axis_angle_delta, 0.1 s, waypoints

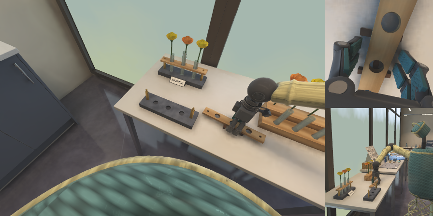R 584 -143 21, 0 -1 -100, -98 19 0, 72. Camera 119 30 601, 57 25 -79, 41 -91 0

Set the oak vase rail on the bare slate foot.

position: 0.0 0.0 0.1; gripper: 3.4
